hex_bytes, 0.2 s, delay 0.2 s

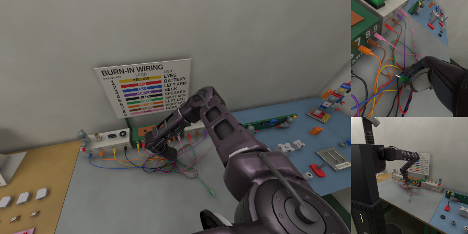R -39 637 319, -23 97 4, 97 22 4, 6, tips 13 30 104, 19 49 106, 5 50 104, -9 36 47, -18 35 43. Base. Head -28 46. Camera 713, 0 72 69, 100 0 0

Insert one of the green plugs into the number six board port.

8048067FD800800800FFF800800800800800800800800800800800800800800800800800800800800
